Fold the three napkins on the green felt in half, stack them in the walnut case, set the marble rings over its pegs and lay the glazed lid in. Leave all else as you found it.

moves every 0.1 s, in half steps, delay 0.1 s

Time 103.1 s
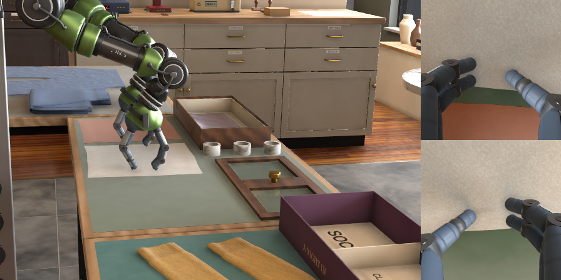C516 R460631664501600500598499519035t500473646i512525646m488525647e401535663 L450631717501600501402501481034t500526645i512474646m488475646e401534758

R497508500 L499508502
L499508502
Lt500501501
hold
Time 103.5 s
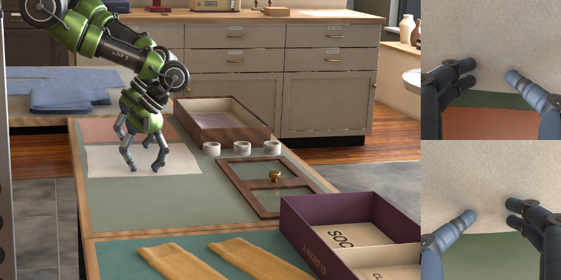C516 R460632664500600500598500518035t500474645i512525646m488526646e402535663 L450633717500600500402500481034t500526645i512475646m488475646e403533757

Ri500500501 Lm500499501
Rt500503501i500497501m500497501 Lt500497501i500503501m500503501
Rt500504500i500496500m500496500 Lt500496500i500504500m500504500
Ri500495500m500496500 Lt500495500i500505500m500504500
Rt500500499i500495500m500495500 Lt500500499i500506500m500505500
Ri500495500m500495500 Lm500505500
Ri500495500m500495500 Li500505500
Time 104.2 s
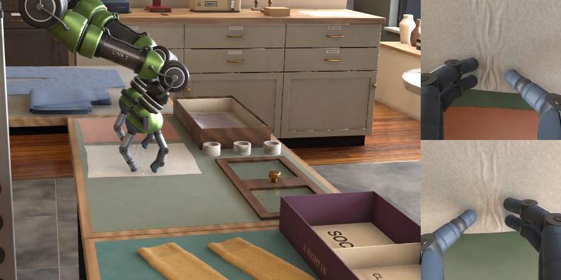C516 R460632664500600500598500519032t500474645i512523647m488524647e402535663 L450632717500600500402500481031t500526645i512477647m488477646e403533757

Rt500499500i500495500m500495500 Lt500501500i500505500m500505500
Ri500495500m500495500 Li500505500
Rt500499500i500495500 Lt500501500i500505500m500504500
Ri500495500m500495500 Li500501500m500505500
Ri500495500m500495500 Li500499500
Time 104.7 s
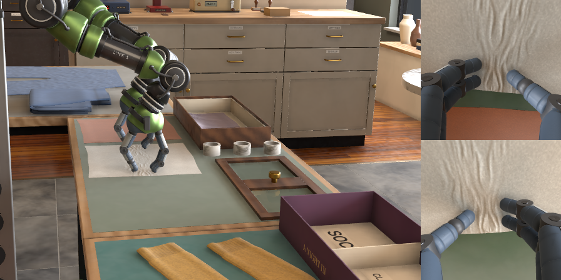C516 R461632665501600500598499519030t500472645i512518647m488519647e402535663 L451633717501600500402501481030t500528645i512481647m488482646e402534757

Ri500499500m500495500 Lt500501501m500501500
Rm500499500 Lt500495500i500505499m500504499
Rt500506499i500495498m500495498 Lt500490497i500509497m500508497
Rt500511497i500490497m500491497 Lt500486496i500513496m500512496
Rt500515496i500488496m500488496 Lt500487496
Ri500490497m500490497 Lt500491498i500507498m500507498
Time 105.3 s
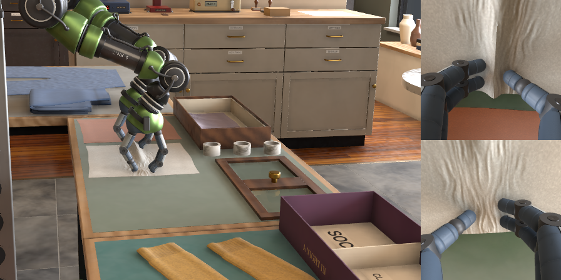C516 R461633664501600500598499519024t500475644i512515645m488516645e402536663 L450633717500600500402500481016t500521643i512488644m488487644e403534757

Rt500509498i500493498m500492498 Lt500494499i500505499m500506499
Rt500506499i500494499m500494499 Lt500496500i500505500m500505500
Ri500495499m500495499 Lt500496500m500505500
Rt500504500i500495500m500495500 Lt500495499i500505499
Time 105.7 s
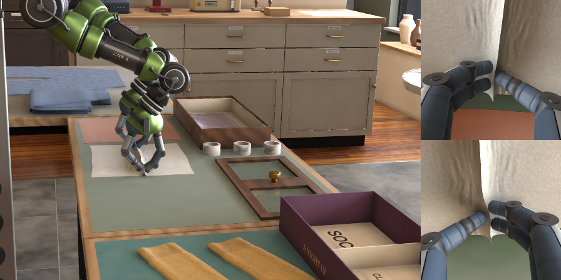C516 R460633664500600500598500518000t500488641i512505643m488506643e402536663 L450633717500600500402500481000t500512641i512495643m488495643e403534757

Rt500504499 Li500505499m500505499
Ri500495499m500495499 Lt500494498i500506498
Rt500506498i500494498 Lm500505498
Rm500495498 Li500506498m500505498
Lt500493498
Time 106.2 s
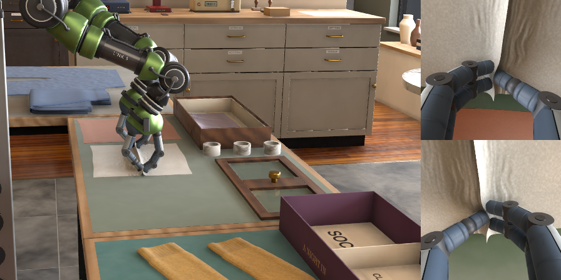C516 R460633664500600500598500518000t500489642i512502643m488503643e402536663 L450633717500600500402500481000t500512642i512496644m488496643e403533757

R497500500 L496500502
R497492500500500497500i500494498 L497494500501500498500
R500482500501500496500 L499484502502500494500i500507498m500506499
R502462501503500490500m500495498 L502464501503500490500m500506498
R504444501504500485500 L503444502504500485500
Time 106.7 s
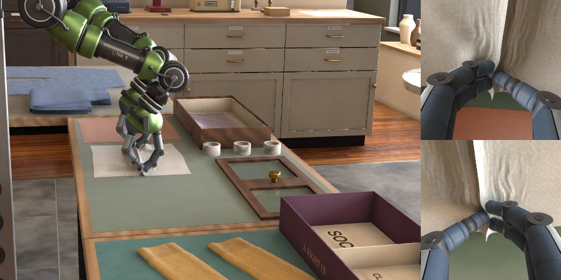C516 R461632664501600500598499518000t500489642i512502644m488503643e401535663 L450632717501600500402501481000t500511642i512496644m488496644e402534758

R510426503504498478500 L509426504504500478500t500492497i500507497m500507497
R519416504504498471500t500507498 L516414505506500472500
R530406507505500466500 L530406507505500466500
R540400510506500462500m500494498 L540400510508500463500i500507497
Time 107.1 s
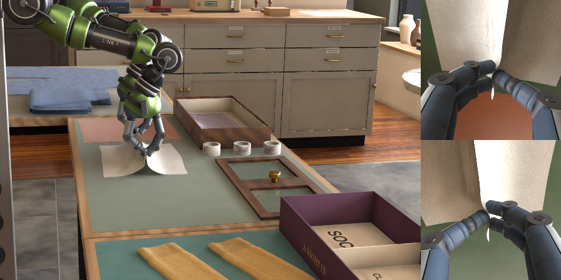C516 R463621665513599503597487519000t500489642i512502644m488502643e392533662 L453621718513599503403514481000t500511643i512497644m488497644e393536762

R549398514507500460500i500493497 L549398514507500460500
R554402521508500459500t500507497 L553400522508500459500
R560412537507500460500m500493498 L557412538509500462500
R562422554508498463500t500508497i500492497 L561422556508498463500
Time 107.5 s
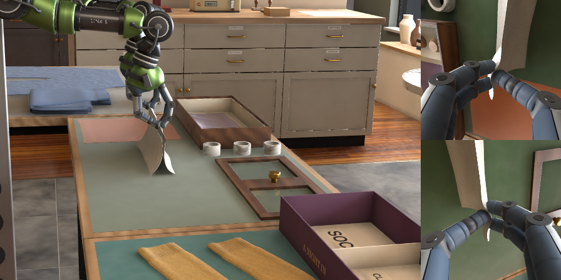C516 R471603667535593507592464518000t500489643i512502644m488502644e383531661 L461603720536593507408536482000t500511643i512497644m488497644e386536766

R565434574507498468500 L563436575507498468500
R565446586506496472500m500493497 L565446586506498472500
R568456596506496475500 L566454595506498475500
R570462600505498476500t500509496 L568460599505496476500i500507497
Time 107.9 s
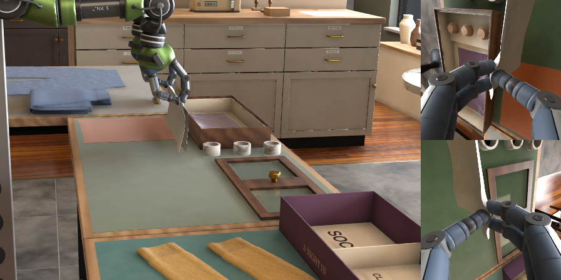C516 R483590679554584511582445517000t500489643i512502645m488502645e384531656 L473591731553584510418554483000t500511643i512497644m488497644e381536769

R571472601504498481500 L569470602506498479500
R573480603504498485500 L570478603505498484500
R575488604504498488500 L572486604505498486500
R575494604503500490500 L572492604503498490500
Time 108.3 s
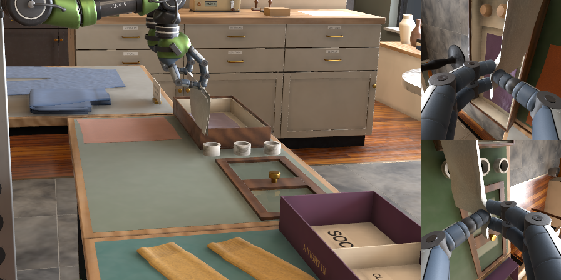C516 R494585694563577513575436516000t500489643i512502645m488501645e396534654 L484585747562577513425564484000t500511643i512497644m488497644e381536769

R575498607502500491500 L572494607503500490500
R575498607502500491500 L571496606504500491500
R575498607502500491500 L572494607504500491500
R573498605502500491500 L571494606503500492500
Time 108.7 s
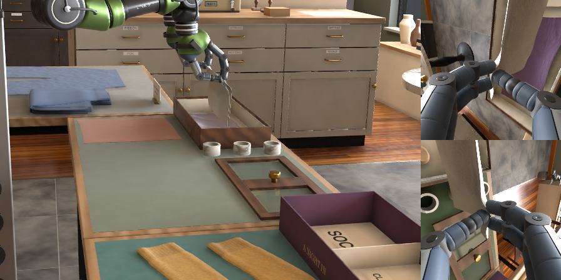C516 R510583715568572515570431515000t500489643i512502645m488501645e413536661 L499583767568572514429569485000t500511643i512497644m488497644e388536768

R575498604503498492500 L571494606502498491500
R575498604502498494500 L572496604502498491500
R574498601500500493500 L570496603503498490500
R573500600500500493500 L570498600503500492500
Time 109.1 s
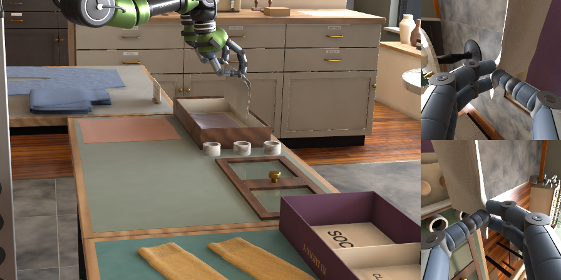C516 R523583733571568516567427514000t500489643i512502645m488501645e428535673 L512583786571569515433573485000t500511643i512497644m488497644e398535771

R568502596500500493500 L565500596503500492500
R566504592502500494500 L563500592503500492500
R560504583502500494500 L556502582
R553504572502500494500 L550502573502500494500
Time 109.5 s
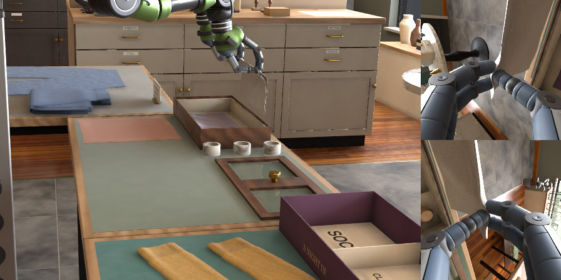C516 R536583751574565516564424514000t500489643i512502645m488501645e441530686 L524583803574565516436576486000t500511643i512497644m488498644e410532776

R543504560 L541502558
R534504545500498497500 L532502547501500496500
R523504530 L522502531
R514504518 L513500520
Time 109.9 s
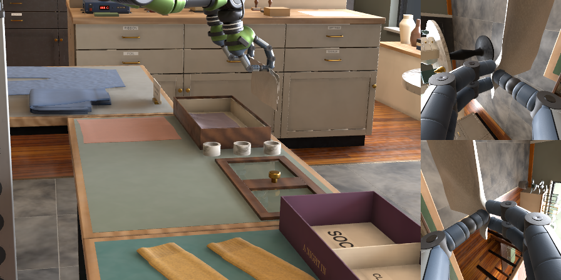C516 R544584762576563517561422513000t500489643i512501645m488501645e450524696 L532584814576563516438578487000t500511643i512497644m488498644e419528781

R505502506500500500500 L506498509
hold
hold
hold
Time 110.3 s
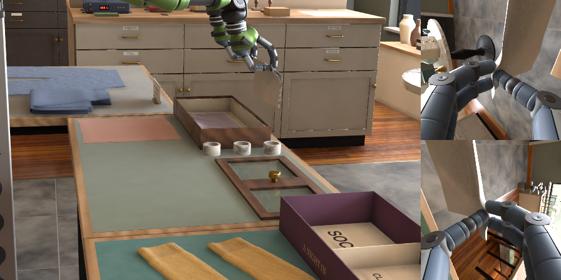C516 R546584766576562517561422513000t500489643i512502645m488501645e452521699 L535584818577562516439578487000t500511643i512497644m488498644e421527783

R499502494
hold
R499508494 L498502496
R498514493 L496510495
R492530491 L492526494
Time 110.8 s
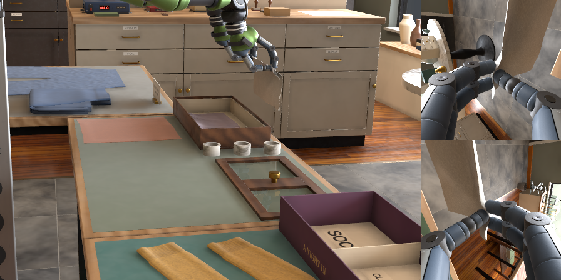C516 R546584766576562517561422513000t500489643i512502645m488501645e453521699 L535584818577562516439578487000t500511643i512497644m488498644e421527783

R484546488 L485542494
R474560485496500505500 L473554492499500504500
R460562483497502508500 L460556490498500509500
R447560480496502512500 L447554488499500512500
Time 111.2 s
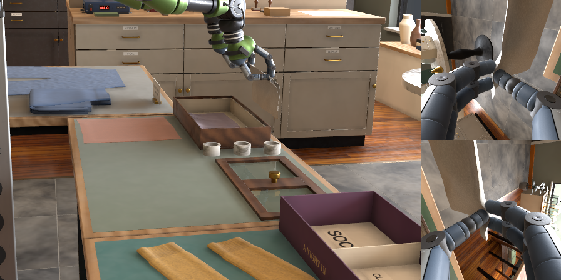C516 R544592765576563517562422514000t500489643i512502645m488501645e452522699 L532592818576563516438577487000t500511643i512497645m488498644e421527782

R436556479495500516500 L435550484498500516500
R431550478496500519500 L429546482497498518500
R428546476495500524500 L426544482496498522500
R427546477494500525500 L428542483495500524500
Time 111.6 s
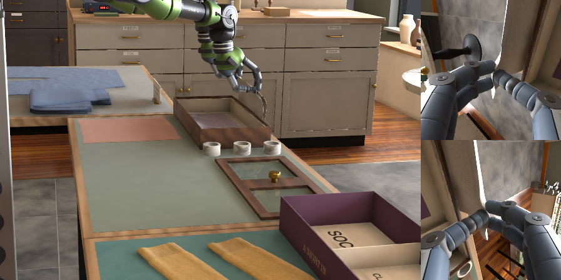C516 R533601762570570515568429515000t500489643i512502645m488501645e449524697 L522601815570570515431571485000t500511643i512497645m488498644e416529781

R428544479492500527500 L428542483495500526500
R428544479492500527500 L429540484495500526500
R431542478493500530500 L429540484494500528500
R434542478493500530500 L432538484493500530500
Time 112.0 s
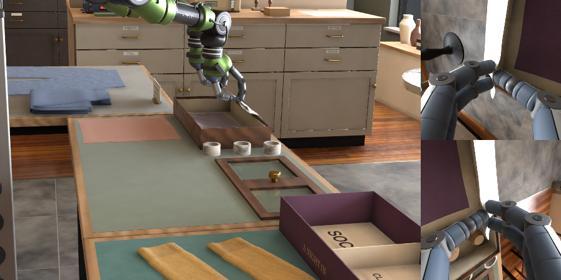C516 R521609760558580513578440517000t500489643i512502645m488501645e446525696 L509609813558580513422560483000t500511643i512497645m488498644e412531780

R436540479492500531500 L436536485494500531500
R442540481493500530500 L444536485494500531500
R449538482493500530500 L450534487496500529500
R455536484493500530500 L456534489494500528500
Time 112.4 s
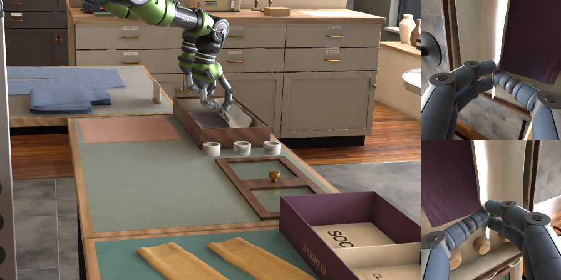C516 R510616757544589510587455519000t500489643i512502645m488501645e446525697 L499616810543590509412544481000t500511643i512497645m488498644e412531780

R459534484494500528500 L457532490495500526500
R465528486495500524500 L466526492496500522500
R474522488496500519500 L475518494497500518500
R483512490t500507497i500495497m500496497 L484510495499500512500t500493497i500505497m500504498
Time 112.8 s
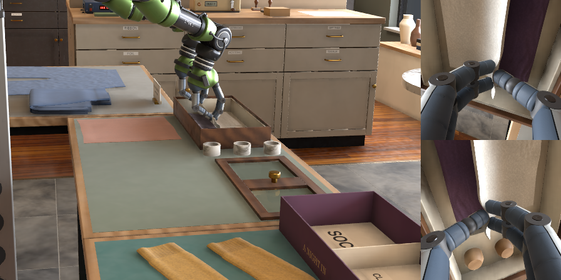C516 R504621756531595507593468520000t500489643i512502645m488501645e450522700 L492621809531595506407532480000t500511643i512497645m488498644e416529781

R490506490t500499500i500505500m500506500 Lt500501500i500495500m500495501
Rt500492502i500515502m500515502 Lt500507502i500486501m500485502
Rt500490503i500517502m500517503 Lt500510503i500484502m500483502
Ri500515502m500514502
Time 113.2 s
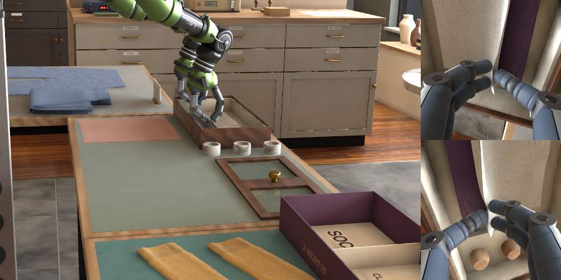C516 R502623755526596506594473520007t500485644i512509646m488509645e452520702 L490622809526596506406527480007t500514644i512490645m488490645e418528782

Ri500508500 Lt500505501
Ri500503500 L498498496
hold
hold
hold
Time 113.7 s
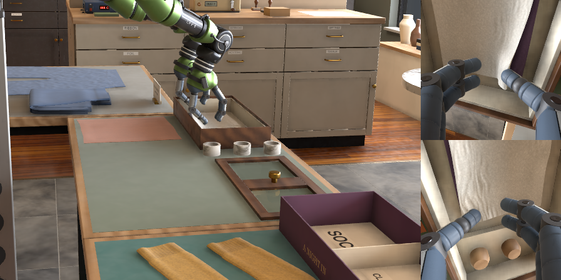C516 R502623755526596506594473520024t500479646i512520647m488520647e452520702 L490622809526596506406527480024t500521645i512480647m488480646e418528782

hold
R497498498 L498498496
R496498495
L498498496
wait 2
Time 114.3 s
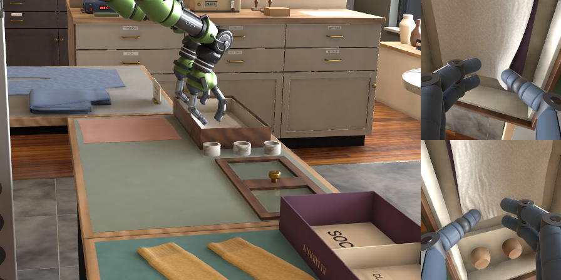C516 R502623755526596506594473520024t500479646i512520647m488520647e452521701 L490622808526596506406527480024t500521645i512480647m488480646e418529782

L498496499
R498490499 L498488499
R498478499500500497500 L497476498500500497500
R497456498501500496500 L497456498502500494500
R494440498502500494500 L495440496503500492500
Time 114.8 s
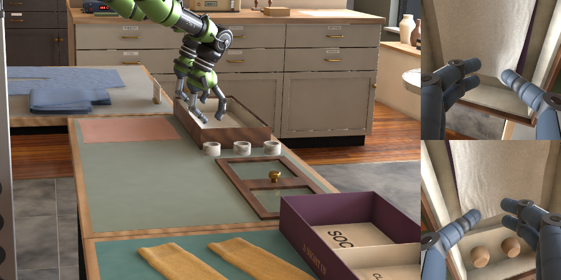C516 R502622755526596506594473520024t500479646i512520647m488520647e451522700 L490621808526596506406527480024t500521645i512480647m488480646e417529781

R485434496502500494500 L486436495502500494500
R470442493t500496500i500504500m500504500 L472444491t500504500i500495500m500496500
R444458488t500494500i500506500m500505500 L446462489t500505500i500494500m500495500
R419474484500500503500i500505500 L419482481499498504500i500495500
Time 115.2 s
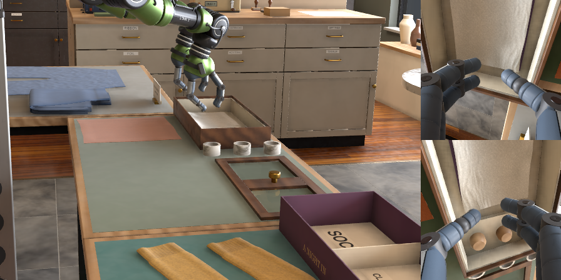C516 R500611754529595506593470520025t500478646i512520647m488521647e444527694 L488611808530595507407531480025t500522645i512479647m488479646e409532778

R393492479500500507500m500503500 L392500477500498507500
R376504475500500510500 L376510472498498509500
R367516470499498512500 L368518469497500510500
R368522469499498512500 L367522467499498512500
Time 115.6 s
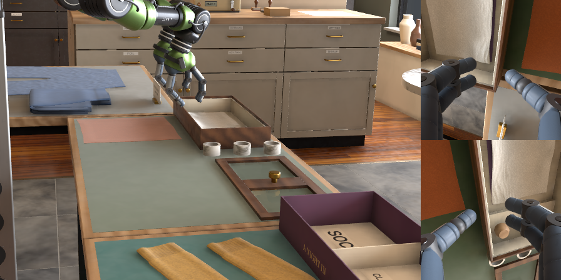C516 R483609752527596506594473520035t500473646i512525647m488525647e433532685 L472609804527596506406527479034t500526645i512475647m488475646e394536773

R371528465496498512500 L369526464498498513500
R376532465496498512500 L372528464498498513500
R386534465497498510500 L382528467497500510500
R400534467497498510500 L397526470498500509500
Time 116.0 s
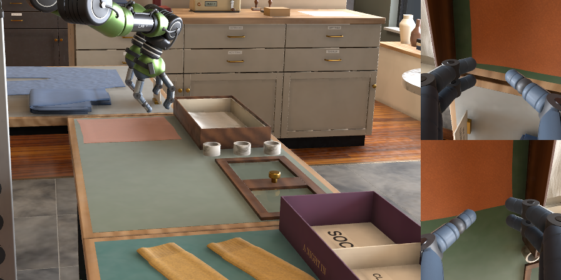C516 R460613746520598505595479522035t500473646i512525647m488526647e423536675 L448614799520598505405520478034t500526645i512475647m488475646e377536766

R424526475 L422520477498500506500
R450518483498500506500 L448514483498498506500
R474510491 L473508492
hold
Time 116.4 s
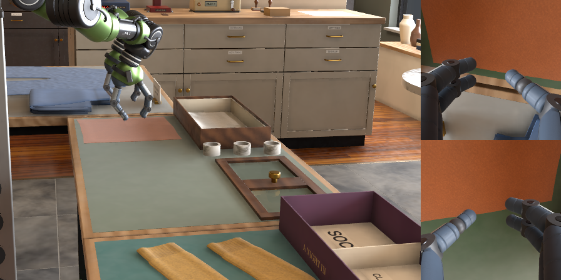C516 R446618741516599503596484523035t500473646i512525647m488526647e418536669 L433618794516599504404516477034t500526645i512475647m488475646e367535762

hold
hold
hold
hold
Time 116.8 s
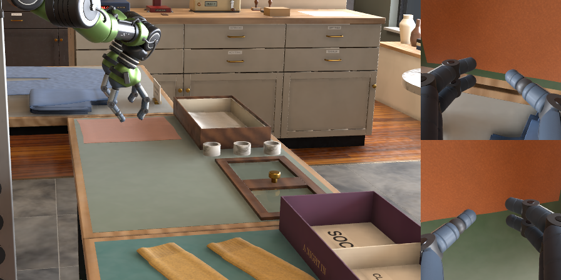C516 R444619741515599503596485523035t500473646i512525647m488526647e418536668 L432618794515599503404515477034t500526645i512475647m488475646e366535761

hold
R498506499500500503500 L498506499500500503500
R500514500500500507500 L498516499499500504500
R500530503499500512500 L498532499497500510500
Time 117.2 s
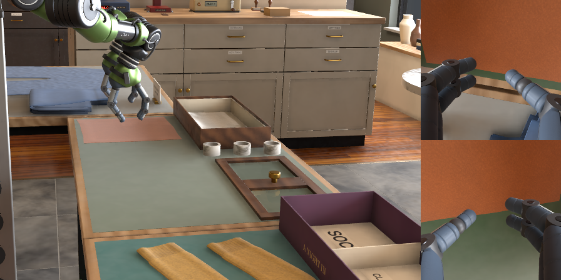C516 R444620741514599503596486523035t500473646i512525647m488526647e418536669 L432619794514599503404514477034t500526645i512475647m488475646e366535761

R500542503496498515500 L498544499496500515500
R500548503495498516500 L501550498497500518500
R502548501496498515500 L501550498498500516500
R500540503499500512500 L501542498497500510500
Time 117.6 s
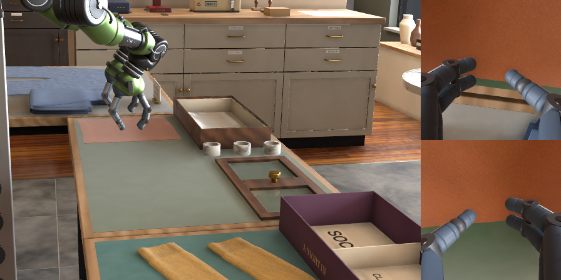C516 R445627742505600501597495524035t500473646i512525647m488526647e421536674 L432627794505600502403505477034t500526645i512475647m488475646e372536764

R500532500500500507500 L498534499497500508500
R498524499499500504500 L497524498
R497516498 L497516498
L498508499
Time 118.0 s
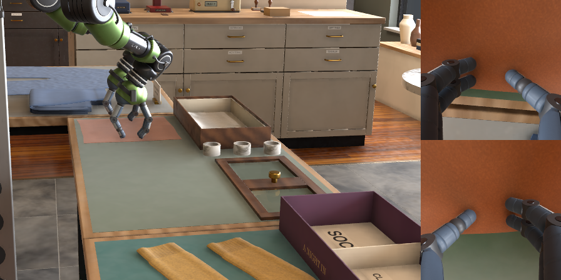C516 R445632742500600500597500524035t500473646i512525647m488526647e425535680 L432632794501600500403501477034t500526645i512475647m488475646e379536767

hold
hold
Rt500504500i500496500m500496500 Lt500497500i500504500m500503500
Rt500505500i500495500m500495500 Lt500496500m500504500
hold
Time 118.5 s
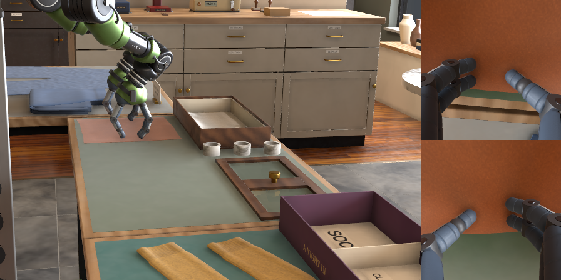C516 R445632742500600500597500524035t500474646i512525647m488526647e425534680 L432633794501600500403501477034t500526645i512475646m488475646e379536767

Rt500499500i500495500m500495500 Lt500496500i500505500m500504500
R500508497t500499500i500495500m500495500 Lt500496500m500504500
Ri500495500m500495500 Lt500496500i500505500m500504500
Ri500495500m500495500 Lt500495500i500505500m500499500
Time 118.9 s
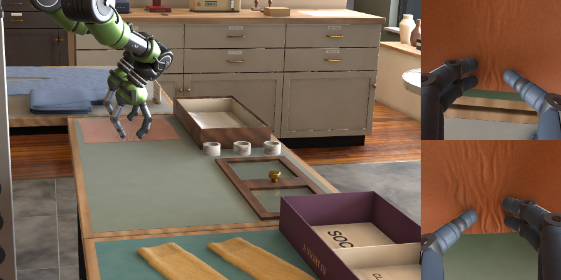C516 R445632742500600500597500524031t500474645i512521647m488523647e425534680 L432633794501600500403501477029t500524645i512477647m488478646e379536767

Ri500495500m500495500 Li500505500
R495508496i500494500m500495500 Lt500495500i500501500
Rm500495500 Lt500495500
Ri500499500m500495500 Lt500495500
Rm500494500 Lt500495500i500501500
Lt500495500i500501500
Rt500505499i500495499m500495499 Lt500495500i500501500
